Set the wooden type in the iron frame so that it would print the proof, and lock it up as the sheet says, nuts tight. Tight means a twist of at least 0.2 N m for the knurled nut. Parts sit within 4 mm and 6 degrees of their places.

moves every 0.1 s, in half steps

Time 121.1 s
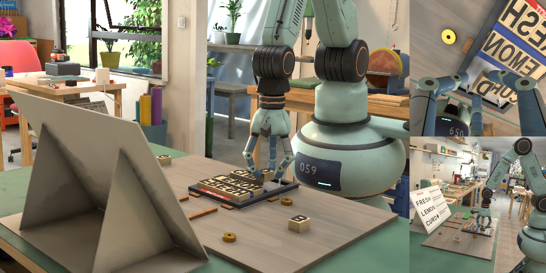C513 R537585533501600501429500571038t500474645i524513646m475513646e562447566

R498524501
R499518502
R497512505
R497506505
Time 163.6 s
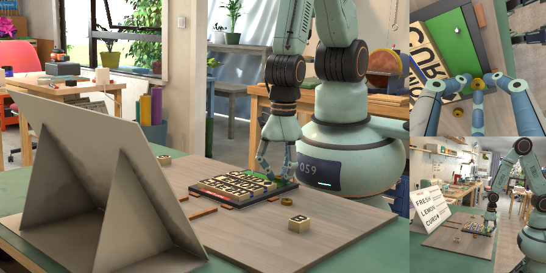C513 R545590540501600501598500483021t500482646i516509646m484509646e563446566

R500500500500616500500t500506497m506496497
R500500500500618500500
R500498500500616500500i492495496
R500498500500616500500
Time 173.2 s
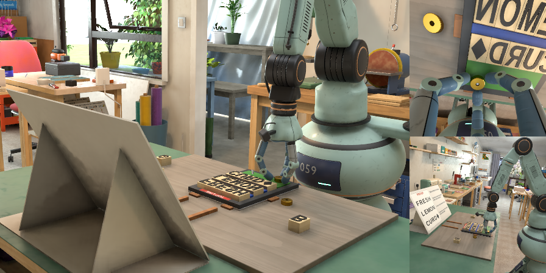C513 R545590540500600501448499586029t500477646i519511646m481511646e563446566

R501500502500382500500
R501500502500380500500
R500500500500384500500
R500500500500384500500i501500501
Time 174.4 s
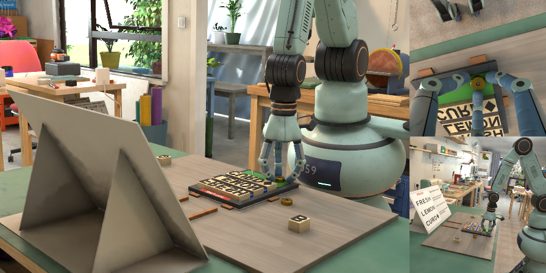C513 R545590541500600501499501400030t500477646i520511647m480511646e563446566

R500500500500382500500
R500500500500384500500
R500500500500384500500
R500500500500382500500
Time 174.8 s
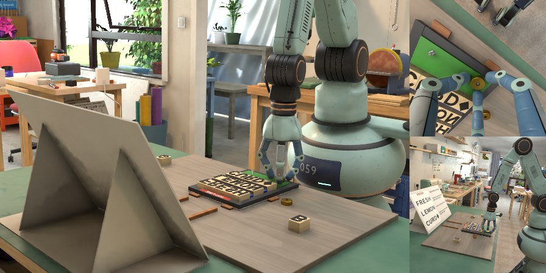C513 R545590540500600501584500446030t500477646i520511647m480511646e563446566

R500500500500380500500t500505501i494497500m504498501
R500502500500382500500t500504500i496498499m502499500
R500502500500394500500t500508497i487493494m511494495
R500502500500430500500t500505500i495497500m505497500
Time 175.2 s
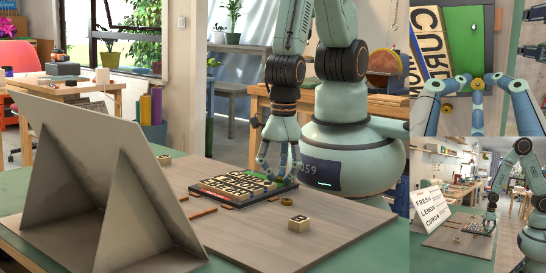C513 R545590541501600501598499519022t500481646i516509646m483510646e563447566

Rt500502499i498499499m502499499
Rt500509496i488493494m512494494
R500502500t500518490i478487485m523488485
Rt500521488i474484482m527486482
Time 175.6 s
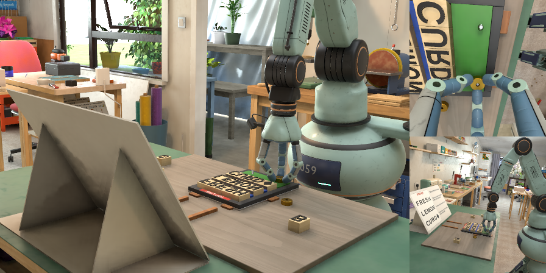C513 R545591541501600501596499529018t500483645i514509646m484508645e563447566

Rt500520489i475485482
R500500500500526500500
R500502500500574500500
R500502500500608500500i475486483
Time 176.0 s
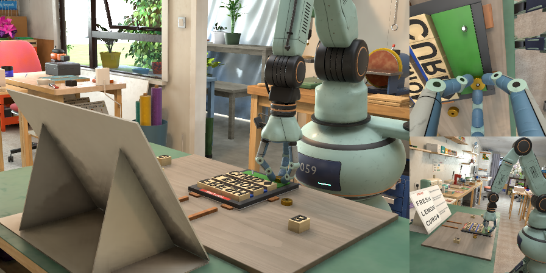C513 R545591540500600501600500492018t500484645i515507645m485508645e563447566

R500502500500618500500
R500502500500618500500
R500502500500618500500
R500502500500618500500
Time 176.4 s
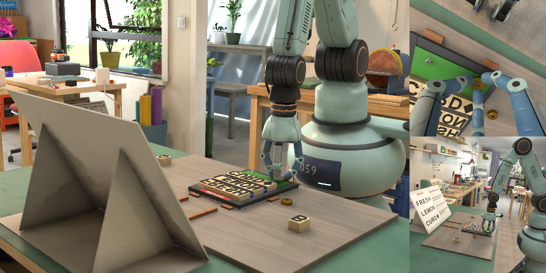C513 R545591541500600501557500418018t500484645i517504645m485509645e563447566

R500502500500620500500i472490483m524486484
R500502500500618500500i470494483
R501502498500614500500t500518490i468498483m523483483
R501500498500602500500i468500483m520479484
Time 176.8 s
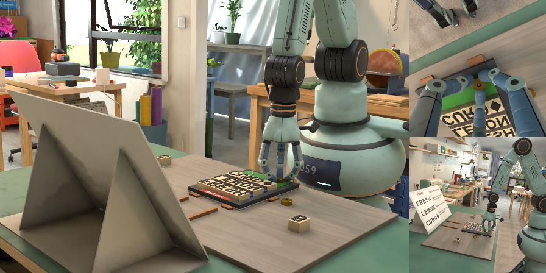C513 R545591541501600501474501403018t500485645i518500645m487512645e563447566

R501500498500586500500i468501483
R499502498500572500500
R499502498500560500500i468501483
R498502499500552500500
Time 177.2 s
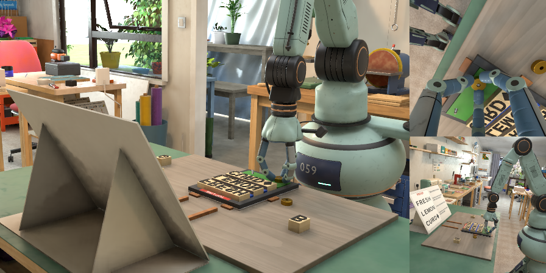C513 R545591541501600501429501429017t500485645i517502645m486510645e563447566

R498502499500544500500i467502483m522480483
R498502499500538500500
R498502499500532500500
R498502499500532500500t501517491i467503483m521479483
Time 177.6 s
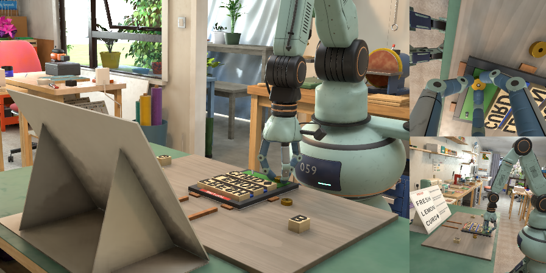C513 R545591541501600501412501452017t500485645i517502645m486510645e563447566

R498502499500532500500
R498502499500528500500t501517491i466504483
R498502501500518500500
R496502501500512500500
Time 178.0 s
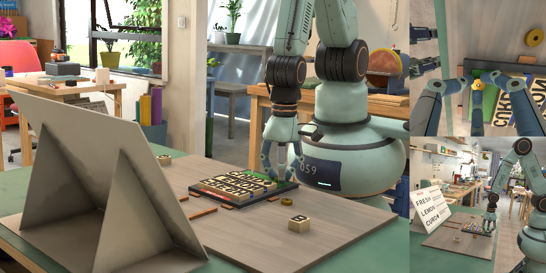C513 R545591540500600501405501468017t500484645i516504645m484508645e563447566

R496502501500512500500
R498502501500512500500
R498502501500510500500
R496502501500510500500
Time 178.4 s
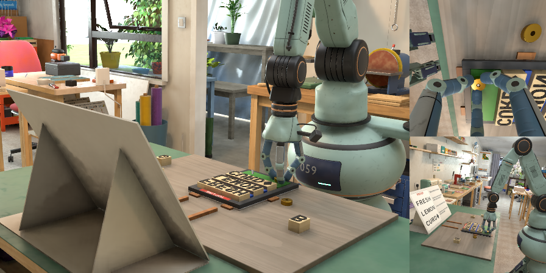C513 R545591540500600501403501475017t500484645i516504645m484508645e563447566

R496502501500512500500
R496502501500512500500
R496502501500512500500
R498500501500500500500
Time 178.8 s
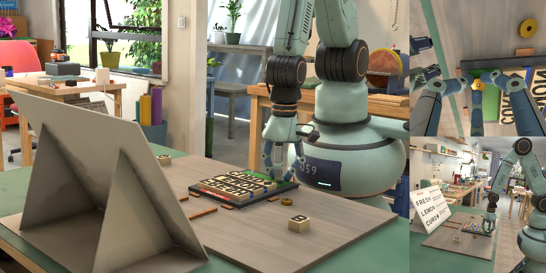C513 R545591540500600501402500482017t500484645i516504645m484508645e563447566

hold
hold
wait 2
R498500501t501515492i470498483m522484485
R498496501t500507497i486498494m510492494
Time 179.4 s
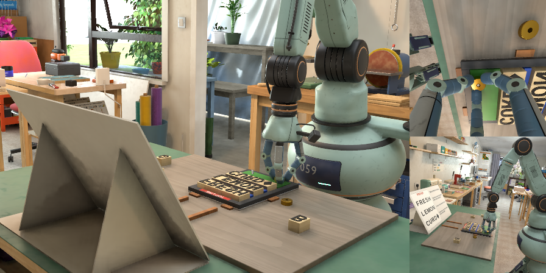C513 R545591540500600501402500480017t500484645i515505645m484507645e563447566

R498492501t500499500i501500500m499500500
R498484501t500498500i502501500m498502500
R501470502t500497500i502502500m498502500
R500462500500496500500t500499500i501501500m500501500
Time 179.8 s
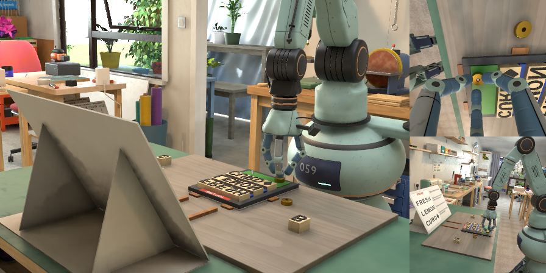C513 R545586540500600501402500480022t500482645i517506646m481508646e565444569

R500470485500478500500t500494501i505505501m496504501
R499482467500458500500t500494501i505505501
R497490441502440499500t500494501i504505501m496504501
R497494420502426499500
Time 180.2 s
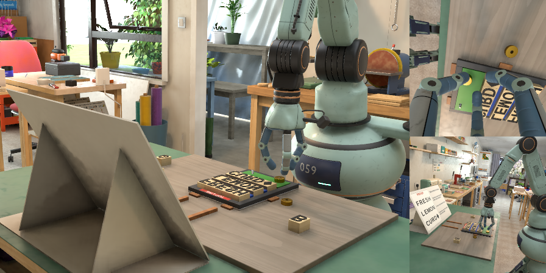C513 R545582533500600501412501453032t500476646i521511647m478511646e568444569

R499500409500420500500t500498500i501502500
R497504412499420498500
R497510435499434498500
R499512459498450501500
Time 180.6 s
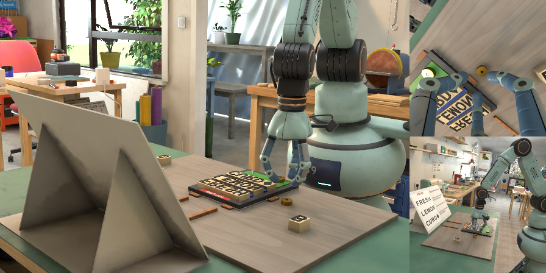C513 R545583515501600502452502413036t500474646i522513647m478512647e566449559

R499508482498472501500
R499502496498492501500
R500500500
hold
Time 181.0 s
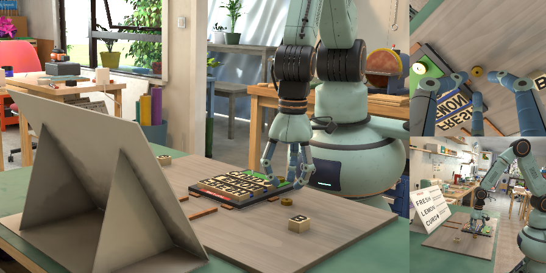C513 R545584513500600501463501407036t500474646i522513647m478512647e566450558

R500502500
R500514500
R501530502
R501538502
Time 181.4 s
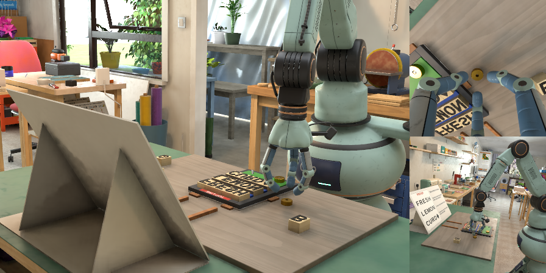C513 R545588513500600501463501407036t500474646i522513647m477512647e565452556

R500540500
R500530500
R500518500t500506500i495498500m505498500
R501510502t500510500
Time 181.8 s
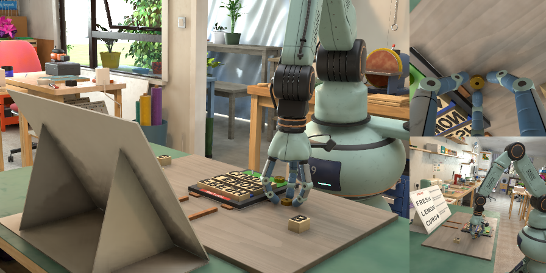C513 R545594513500600501463501407034t500475646i522513647m478512647e563455552

Rt500505500i495497500m505498500
R500500500t500505500i495497500m505497500
Rt500501500i498498500m502498500
Rt500504499i496497498m504497498
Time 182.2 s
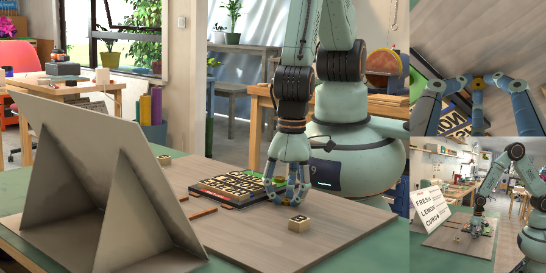C513 R545594513500600501463501407023t500482647i517510647m483510647e563456551

R500500500t500506497i494496496m507496496
R500494500
R500484500t500507498i493496497m507497497
R500468500t500506498
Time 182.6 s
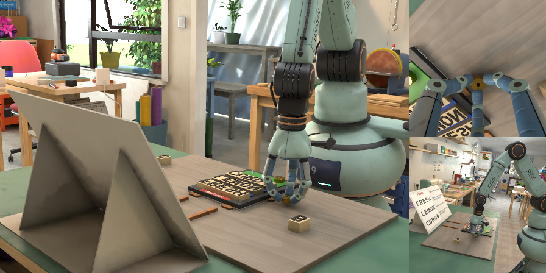C513 R545592513500600501463501407020t500483646i516509646m484509646e563455552

R499456502502496499500
R497464511502474499500m507496497
R494478522499448498500
R486484541499424498500
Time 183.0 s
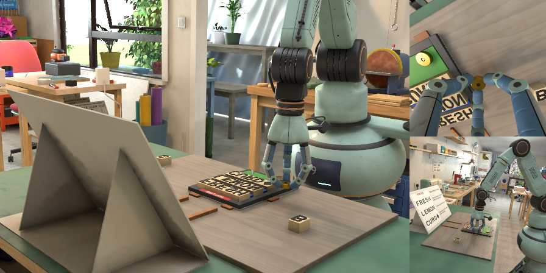C513 R544585517501600501490501400020t500483646i516509646m484510646e565450558

R481486559500410500500
R478490566500404500500
R478494566500402500500
R478496566501402502500
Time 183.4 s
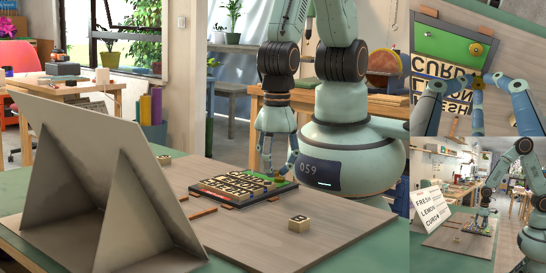C513 R539583531501600500559500420020t500483646i516509646m484510646e564446566

R479498568502402501500
R479500568502404501500
R476504566500404500500
R478506566502402499500
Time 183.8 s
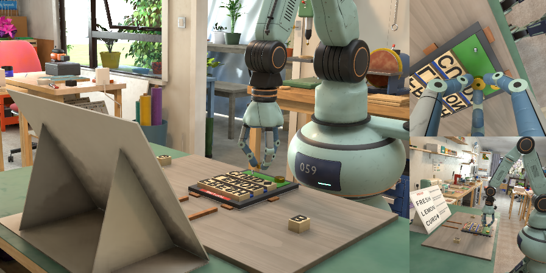C513 R534583544501600501596499471020t500483646i516509646m484510646e563444573

R480510565502402501500
R484512550501418502500
R489512530500436500500
R495508514502462499500i492497497
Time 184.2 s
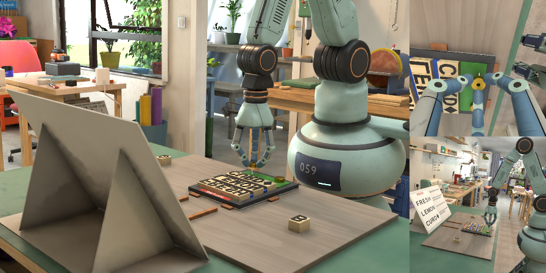C513 R530586555501600501593499536020t500483646i516509646m484510646e559444576

hold
R500500500
hold
Ri492496497m508496497
